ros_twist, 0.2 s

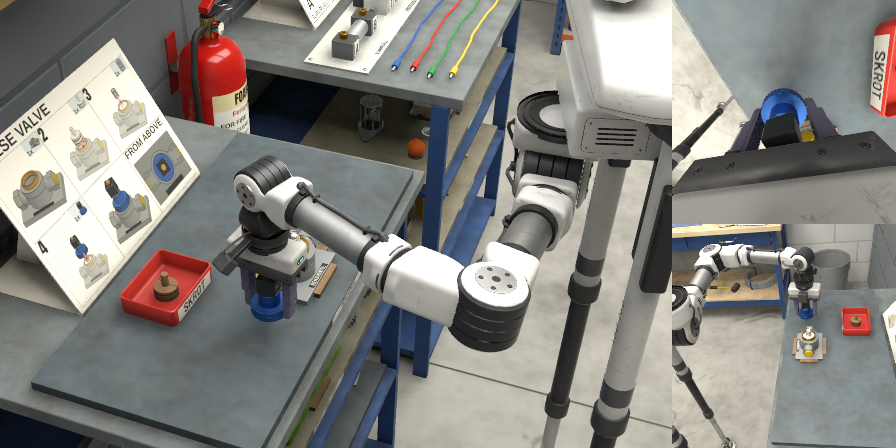R 661 147 957, 0 0 -100, 92 -40 0, 57. Base. Camera 480 1257 1997, 6 -78 -62, -100 -7 0

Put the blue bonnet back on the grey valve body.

twist: {linear: {x: 0.000, y: 0.001, z: 0.067}, angular: {x: 0.00, y: 0.00, z: 0.00}}
gripper: {position: 0.045}
cmd_vel: {linear: {x: 0.000, y: 0.000}, angular: {z: 0.00}}
